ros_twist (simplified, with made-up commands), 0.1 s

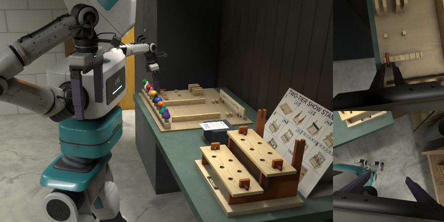R 179 -320 371, 0 0 -100, 0 -100 0, 128. L 91 849 37, 18 9 -98, 46 -89 0, 26. Base. Camera 626 -1301 786, -20 91 -37, 97 22 2

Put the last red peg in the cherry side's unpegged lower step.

right_twist: {linear: {x: 0.000, y: 0.000, z: 0.000}, angular: {x: 0.00, y: 0.00, z: 0.00}}
right_gripper: {position: 0.128}
left_twist: {linear: {x: 0.000, y: 0.000, z: 0.000}, angular: {x: 0.00, y: 0.00, z: 0.00}}
left_gripper: {position: 0.000}
cmd_vel: {linear: {x: 0.000, y: 0.000}, angular: {z: 0.00}}
